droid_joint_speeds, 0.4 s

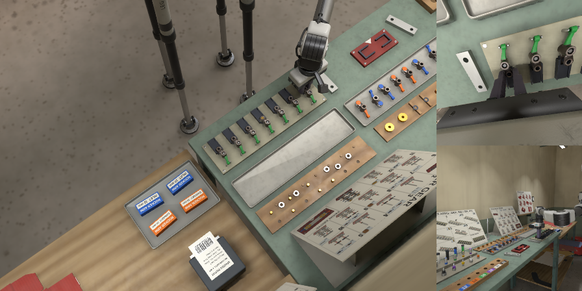R joints -91 81 93 131 -82 -94 -53, 565 148 885, -1 -1 -100, 22 -98 0, 16. Torso joints 669. Base. Camera 1161 -326 2236, -36 10 -93, 40 92 -5

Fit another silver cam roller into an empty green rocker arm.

[0.00, 0.00, 0.00, 0.00, 0.00, 0.00, 0.00, 0.72, 0.000, 0.000, 0.000, 0.000]
